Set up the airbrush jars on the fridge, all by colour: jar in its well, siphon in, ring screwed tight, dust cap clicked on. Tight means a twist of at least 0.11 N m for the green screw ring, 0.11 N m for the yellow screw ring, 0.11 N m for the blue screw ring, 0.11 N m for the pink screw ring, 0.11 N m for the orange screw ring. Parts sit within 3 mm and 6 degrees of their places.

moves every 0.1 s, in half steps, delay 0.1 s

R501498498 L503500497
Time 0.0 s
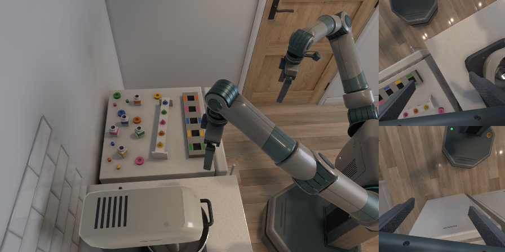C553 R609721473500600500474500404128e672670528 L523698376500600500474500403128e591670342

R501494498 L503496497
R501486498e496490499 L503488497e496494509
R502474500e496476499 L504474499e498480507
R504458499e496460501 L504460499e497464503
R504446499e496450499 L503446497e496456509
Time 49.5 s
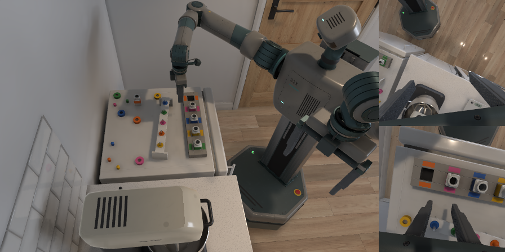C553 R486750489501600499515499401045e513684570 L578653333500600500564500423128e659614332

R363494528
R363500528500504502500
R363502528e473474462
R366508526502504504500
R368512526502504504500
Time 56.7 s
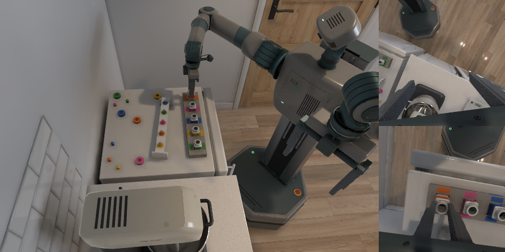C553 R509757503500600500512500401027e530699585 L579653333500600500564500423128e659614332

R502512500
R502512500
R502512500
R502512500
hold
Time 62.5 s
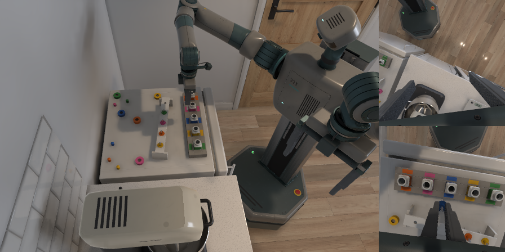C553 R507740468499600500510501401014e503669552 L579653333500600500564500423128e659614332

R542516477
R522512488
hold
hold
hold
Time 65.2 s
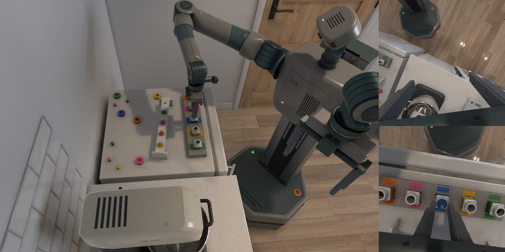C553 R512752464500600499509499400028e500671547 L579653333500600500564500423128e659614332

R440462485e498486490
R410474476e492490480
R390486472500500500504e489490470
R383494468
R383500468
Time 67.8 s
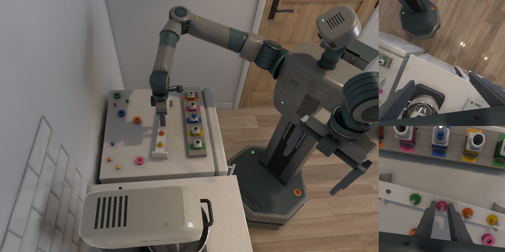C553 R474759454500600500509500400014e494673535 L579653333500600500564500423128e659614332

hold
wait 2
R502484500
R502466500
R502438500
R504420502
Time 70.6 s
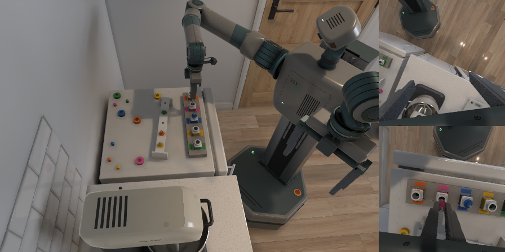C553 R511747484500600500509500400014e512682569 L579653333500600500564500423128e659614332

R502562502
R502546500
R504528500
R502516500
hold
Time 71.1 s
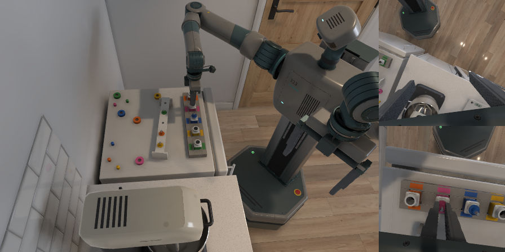C553 R510757484500600500509500400014e512685569 L579653333500600500564500423128e659614332

hold
R502500500
hold
hold
R502500500500500500514
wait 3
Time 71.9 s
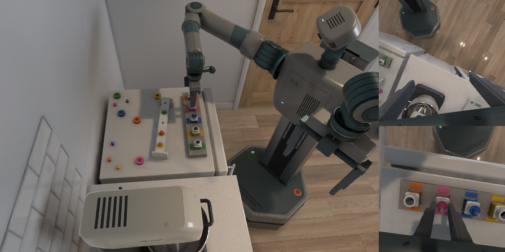C553 R510757484500600500509500400028e512685569 L579653333500600500564500423128e659614332

R504490500
R504478500
R502464500
R500452498
R484450494e494476490
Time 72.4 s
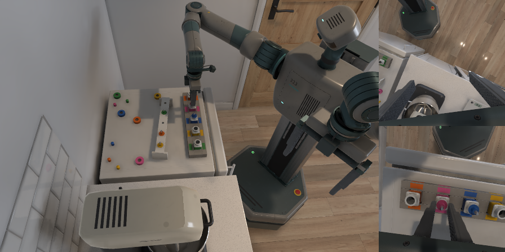C553 R510753484500600499509500400028e513684569 L579653333500600500564500423128e659614332

R460458483
R430470473
R407480462
R393488456500500500504
R387496454
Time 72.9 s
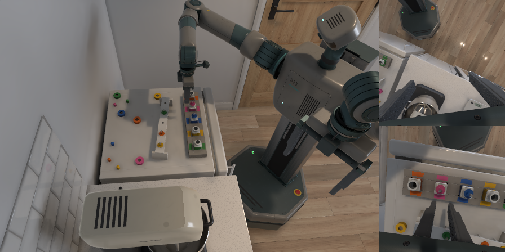C553 R498747479500600500509500400028e508678563 L579653333500600500564500423128e659614332

R393504458e465470441
R405510464
R426514471
R452516481
R474514490
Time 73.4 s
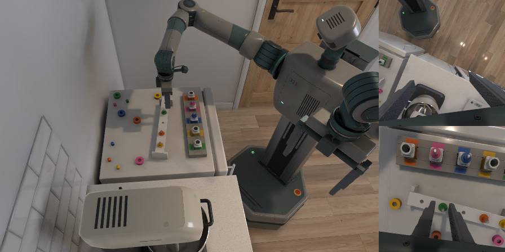C553 R477748471501600500509500400032e502674552 L578653333500600500564500423128e659614332

hold
hold
hold
hold
R504508498
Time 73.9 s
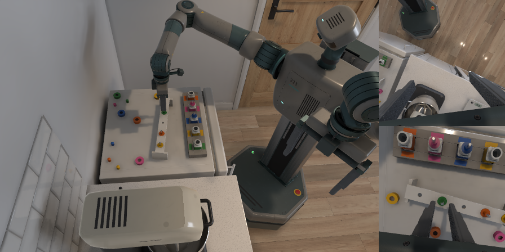C553 R475750471500600500509500400032e501674551 L579653333500600500564500423128e659614332

R504518498
R504534500
R504544500
R504540500
R504530500
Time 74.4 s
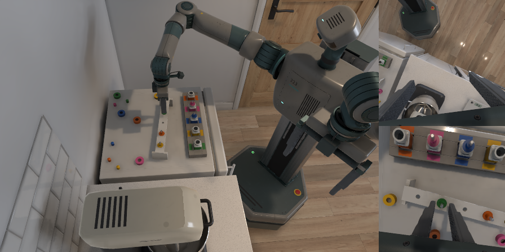C553 R475756471500600500510500400032e501676551 L579653333500600500564500423128e659614332

R502514500
R502506500
hold
R502498500500500500475
hold
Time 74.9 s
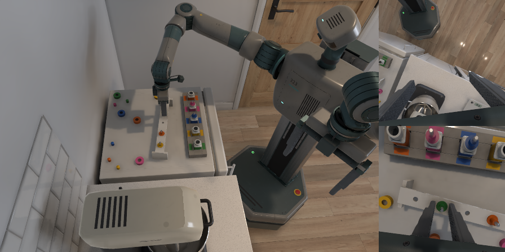C553 R475759471500600500510500400032e501677551 L579653333500600500564500423128e659614332

hold
hold
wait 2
R502482500
R502464500
R502436500e504476500
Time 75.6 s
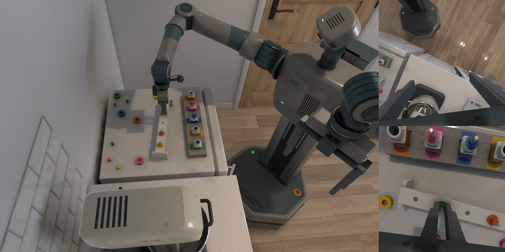C553 R475757470500600499510499400014e501676551 L578653333500600500564500423128e659614332

R506418498
R514416488
R526426474
R549444449
R571458425e479456440
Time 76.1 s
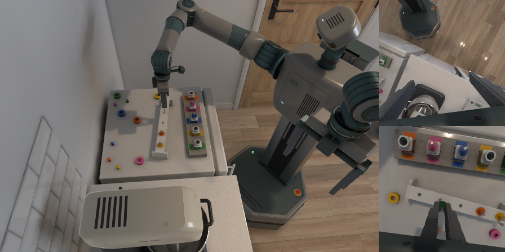C553 R478742467500600499509499400014e501670549 L579653334500600500564500423128e659614332

R588470408e473454422
R594478402500500500500e474450410
R596486398e474456402
R598490398e478454394
R598498398
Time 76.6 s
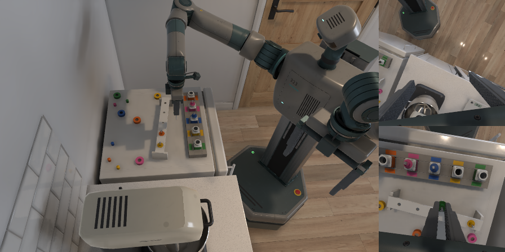C553 R497738446499600500509500400014e495660530 L579653333500600500564500423128e659614332

R596502400
R588510410
R577516421e492482396
R555522445
R535522465
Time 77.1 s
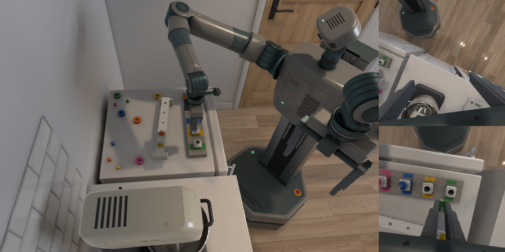C553 R514740427500600500509500400014e493654508 L579653333500600500564500423128e659614332

R516516484
hold
hold
R502498502
hold
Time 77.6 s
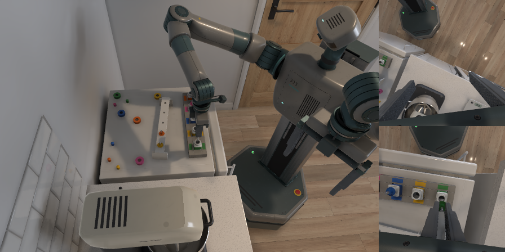C553 R516742425500600500509500400014e492655505 L579653333500600500564500423128e659614332

hold
R502512502
R502528502
R504554502
R504568500
R504564500e490532480
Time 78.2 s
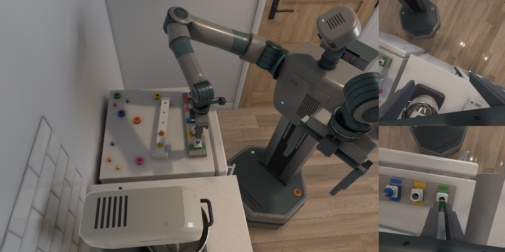C553 R516750425500600500509500400014e491659503 L579653333500600500564500423128e659614332

R502548502
R502528502
R502516502
hold
R502502500
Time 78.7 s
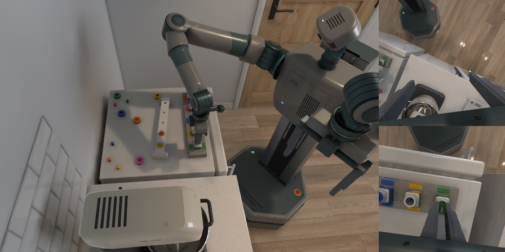C553 R516757426500600500509500400014e490662502 L579653333500600500564500423128e659614332

R502500500
hold
hold
R502500500500500500514
hold
hold
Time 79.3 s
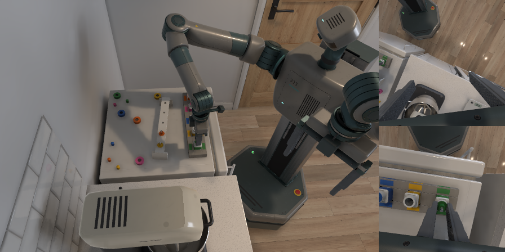C553 R516757425500600500509500400028e490663502 L579653333500600500564500423128e659614332

R502498502
R502490502
R502476502
R500460500
R496448500
R474448500
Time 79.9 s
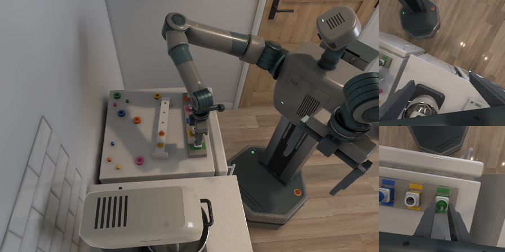C553 R516752425500600500510500400028e491660503 L579653333500600500564500423128e659614332

R442456497e506484516
R408470492
R386482492
R374492490500500500504
R368498490
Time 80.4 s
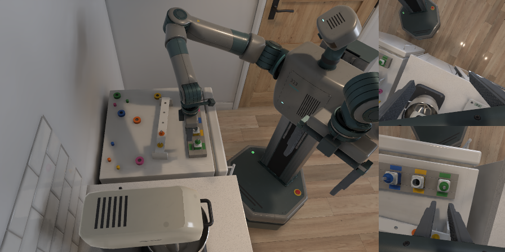C553 R497746424501600500509500400032e491660507 L579653333500600500564500423128e659614332

R374504490e494518488
R388510492
R414516495
R442518495
R468516497
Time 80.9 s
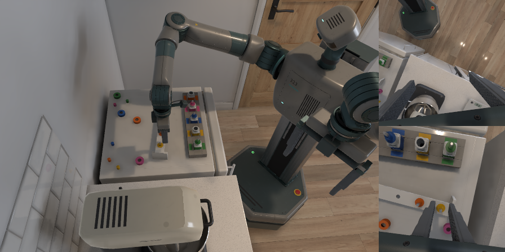C553 R476748422501600500509500400032e490664505 L579653333500600500564500423128e659614332

hold
hold
hold
R502498500
hold
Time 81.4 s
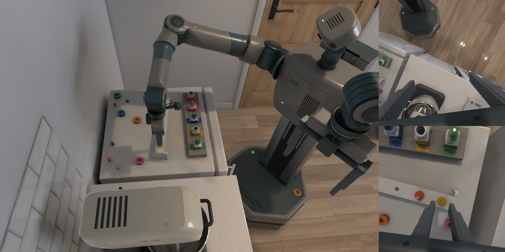C553 R473750422500600500509500400032e489665504 L579653333500600500564500423128e659614332

R502500500
R502508500
R502518500
R502534500
R502544500
R502542500
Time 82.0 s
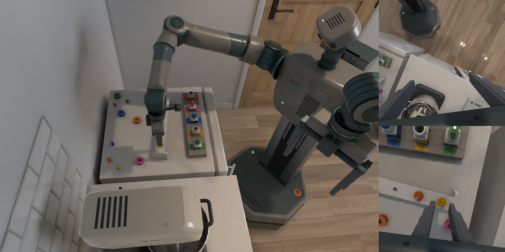C553 R473755422500600500509500400032e489667503 L579653333500600500564500423128e659614332

R502530502
R502516502
hold
hold
R502498500500500502475
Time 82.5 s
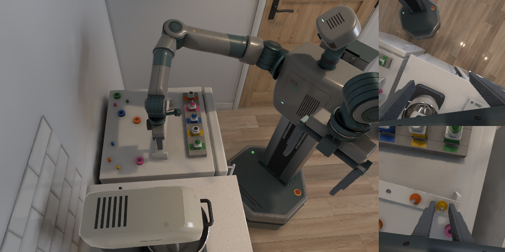C553 R473759422500600500509500400032e488670503 L579653333500600500564500423128e659614332

hold
hold
hold
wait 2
R502484502
R502466502
